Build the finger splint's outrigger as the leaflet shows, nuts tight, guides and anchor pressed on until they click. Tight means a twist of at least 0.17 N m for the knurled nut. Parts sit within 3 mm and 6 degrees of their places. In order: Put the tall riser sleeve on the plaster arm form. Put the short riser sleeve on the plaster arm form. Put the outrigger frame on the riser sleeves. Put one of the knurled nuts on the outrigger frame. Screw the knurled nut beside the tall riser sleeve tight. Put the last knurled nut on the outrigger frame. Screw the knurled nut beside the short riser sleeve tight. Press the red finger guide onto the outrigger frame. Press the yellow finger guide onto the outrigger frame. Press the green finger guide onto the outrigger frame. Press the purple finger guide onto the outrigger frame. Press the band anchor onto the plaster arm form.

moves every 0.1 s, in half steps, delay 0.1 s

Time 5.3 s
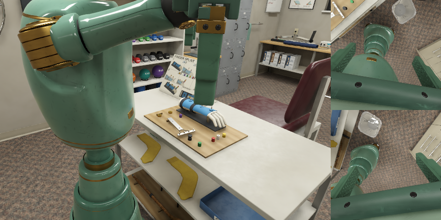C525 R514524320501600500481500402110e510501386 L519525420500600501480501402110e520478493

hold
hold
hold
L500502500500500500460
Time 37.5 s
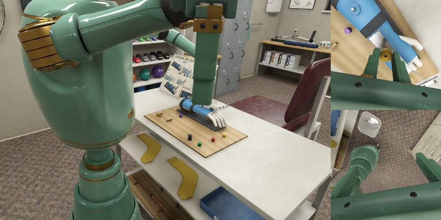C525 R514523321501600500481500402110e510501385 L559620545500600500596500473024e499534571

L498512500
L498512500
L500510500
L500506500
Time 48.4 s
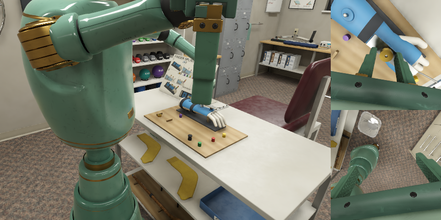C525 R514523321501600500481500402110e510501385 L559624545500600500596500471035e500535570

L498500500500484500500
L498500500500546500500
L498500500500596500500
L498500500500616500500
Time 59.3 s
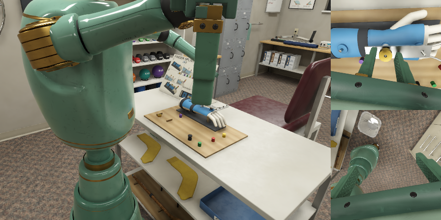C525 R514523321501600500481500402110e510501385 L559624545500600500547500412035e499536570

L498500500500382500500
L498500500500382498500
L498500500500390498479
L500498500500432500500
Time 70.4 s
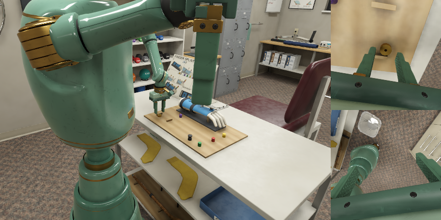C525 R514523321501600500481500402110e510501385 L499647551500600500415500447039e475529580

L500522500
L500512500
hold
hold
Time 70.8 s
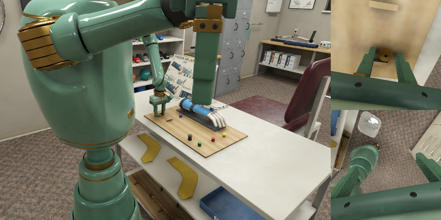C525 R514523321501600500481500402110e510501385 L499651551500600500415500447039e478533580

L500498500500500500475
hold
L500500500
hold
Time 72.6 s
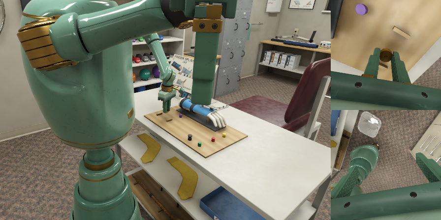C525 R514523321501600500481500402110e510501385 L511642547500600500447500415023e478531580

L592454475500416498500
L592452475498416498500e541510485
L592452475498416498500e546510481
L592452475500416498500
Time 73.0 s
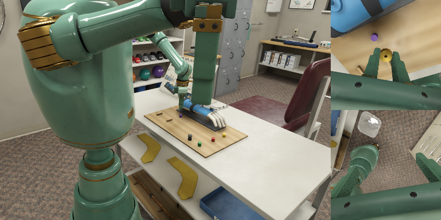C525 R514523321501600500481500402110e510501385 L531632542500600500507500400023e485533577

L588454475500416500500
L590452475500416500500
L590452475500416498500
L586456476500422498500
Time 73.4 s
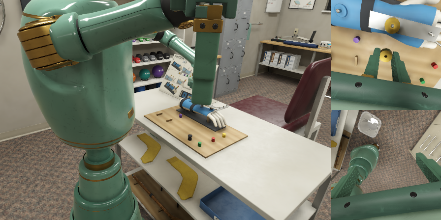C525 R514523321501600500481500402110e510501385 L551621536499600500565500424023e496536572

L576460478500430498500
L555470484500448498500
L535480491500466498500
L516490495500484498500
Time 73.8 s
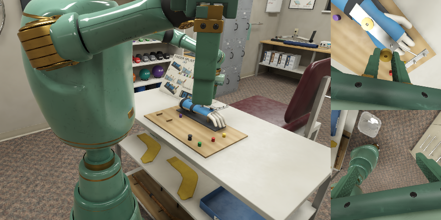C525 R514523321501600500481500402110e510501385 L567613532500600500594500466023e506537565

hold
L498500500500500500500
hold
hold
L498510500
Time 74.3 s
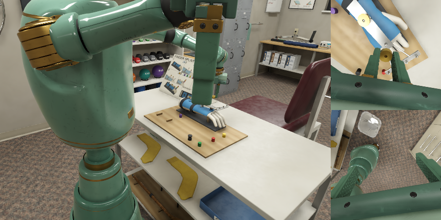C525 R514523321501600500481500402110e510501385 L570612531500600500596500473023e507537564

L498524502
L500534502
L500534500
L498528500
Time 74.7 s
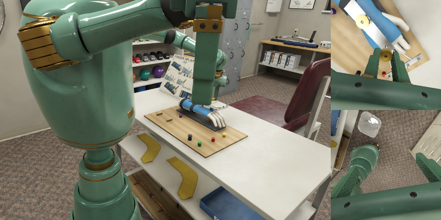C525 R514523321501600500481500402110e510501385 L570616531500600500596500473023e508539563

L498518502
L498512500
L500510500
L500512500
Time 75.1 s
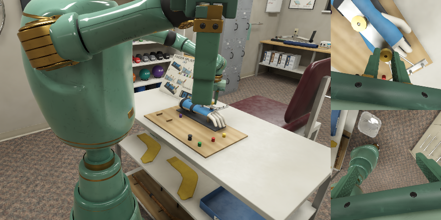C525 R514523321501600500481500402110e510501385 L569622531500600500596500473023e508541562

L500512500
hold
L498502502
hold
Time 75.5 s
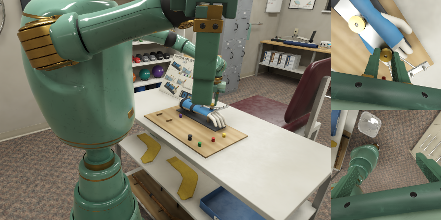C525 R514523321501600500481500402110e510501385 L570623531500600500596500473023e509542561

hold
L498502500502548500500e504496498
L498502500502596500500
L498502500500612502500
L498502500500614502500
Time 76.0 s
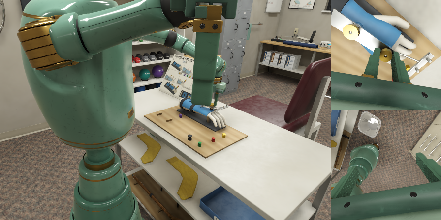C525 R514523321501600500481500402110e510501385 L570623531500600500581500442023e509541561

L498502500502616502500
L498502500502616502500
L498502500502616502500
L498502500502616502500
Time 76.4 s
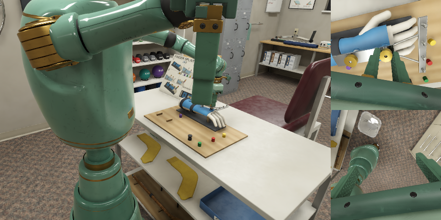C525 R514523321501600500481500402110e510501385 L570623531500600500509500400023e508543561

L498502500502616502500
L498502500502614502500
L498502500500614500500e500500500
L498502500500616500500
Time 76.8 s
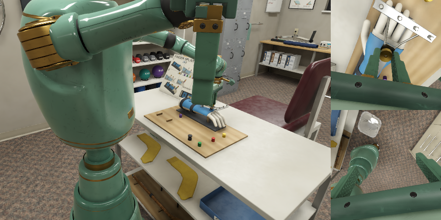C525 R514523321501600500481500402110e510501385 L570623531500600500431500428023e508544561

L498502500502616502500
L498502500502616502500
L498502500500616502500
L498502500500616502500
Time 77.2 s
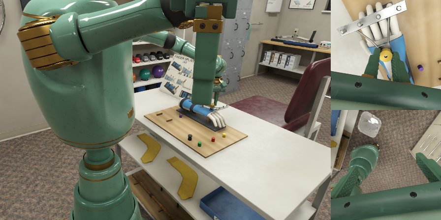C525 R514523321501600500481500402110e510501385 L570623531500600500400500505023e508545561

L498502500502614502500
L498502500502614502500
L498502500500616502500
L498502502500616502500e500498502
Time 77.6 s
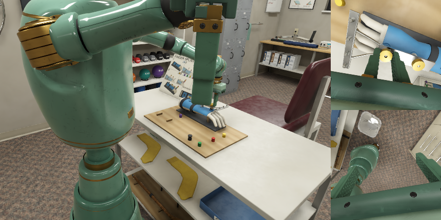C525 R514523321501600500481500402110e510501385 L570624531500600500439500579023e507546561

L498502502500616502500
L498502502500608502500
L498502500500568500500
hold
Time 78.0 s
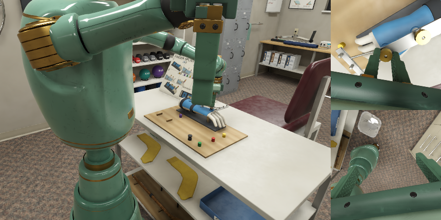C525 R514523321501600500481500402110e510501385 L569624531500600500524500597023e507546562

hold
hold
L500498500
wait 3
L498500500500500500512
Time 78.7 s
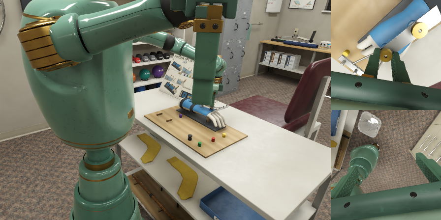C525 R514523321501600500481500402110e510501385 L569624531500600499528500596023e507546562

L498502500500490500500
L500502500500448500500
L500500500500406500500
L500498500500386500500
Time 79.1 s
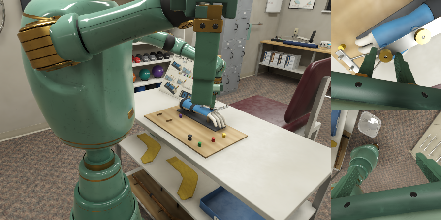C525 R514523321501600500481500402110e510501385 L569624531500600500502500600035e507546561

L498498500500382498500
L498500500500382498500
L500500500500382500500
L500500500500380500500
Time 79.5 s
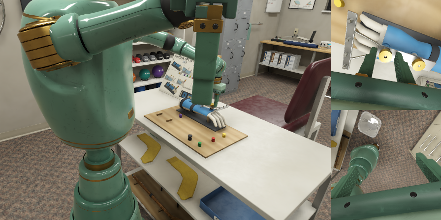C525 R514523321501600500481500402110e510501385 L569624531500600500424500565035e507546562

L498498500500380500500e504490500
L498498500500382498500
L500498502500382498500
L500500500500382500500
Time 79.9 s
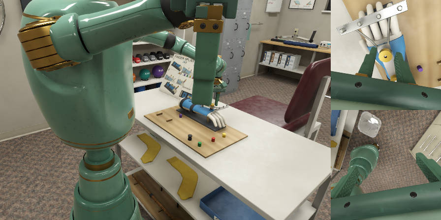C525 R514523321501600500481500402110e510501385 L569624531500600500402500482035e508545561

L500500500498382500500
L498500500500382498500
L498498500500382498500
L498498500500382500500e502490500
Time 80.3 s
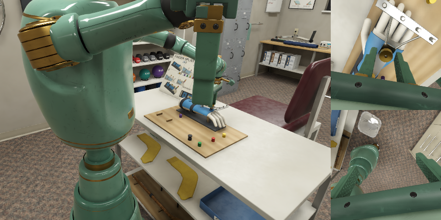C525 R514523321501600500481500402110e510501385 L569624531500600501452501412035e508544561

L500500500498380500500
L500498500498380498500
L498498500500382498500
L498498500500382500500
